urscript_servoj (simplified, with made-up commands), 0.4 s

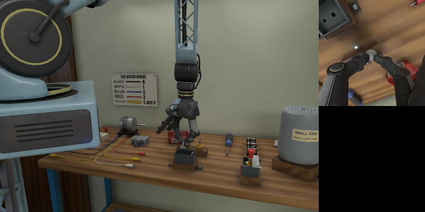R joints -21 46 18 119 -29 19 -54, 503 341 58, -3 6 -100, -42 91 6, 8, tips 0 -18 176, 30 122 160, 0 13 178, -30 122 160. Torso joints 645. Base. Camera 170 -516 403, 26 94 -21, 96 -27 -3
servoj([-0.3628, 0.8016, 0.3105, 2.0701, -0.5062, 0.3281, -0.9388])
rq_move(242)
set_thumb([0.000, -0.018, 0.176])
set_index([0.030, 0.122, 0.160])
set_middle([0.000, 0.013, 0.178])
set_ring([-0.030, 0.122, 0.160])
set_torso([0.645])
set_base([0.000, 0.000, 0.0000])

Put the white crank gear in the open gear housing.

servoj([-0.3061, 0.7169, 0.3679, 2.1072, -0.4794, 0.3852, -0.9670])
rq_move(255)
set_thumb([0.000, 0.006, 0.164])
set_index([0.030, 0.111, 0.168])
set_middle([0.000, -0.024, 0.155])
set_ring([-0.030, 0.111, 0.168])
set_base([0.000, 0.000, -0.0001])
